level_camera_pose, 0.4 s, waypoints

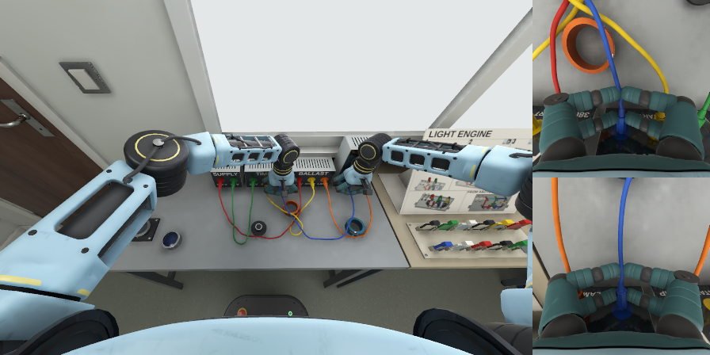R 307 564 374, -1 100 -1, -100 -1 0, 0, tips 18 -7 109, 19 9 109, -19 12 108, -19 -11 108. L 51 562 370, 0 100 1, -100 0 -3, 0, tips 19 7 106, 19 -7 106, -19 -10 107, -19 12 107. Base. Head 0 52. Camera 594, 0 79 62, 100 0 0
R577641344499600499400499500000t500500500i500500500m500500500r500500500 L513641343500600501400500497000t500500500i500500500m500500500r500500500 B500500500 E500500

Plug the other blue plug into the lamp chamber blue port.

R577641347499600499400499500000t500515485i500478477m500480481r500521479 L513640343500600501400500497000t500488490i500518482m500519482r500480482 E499500
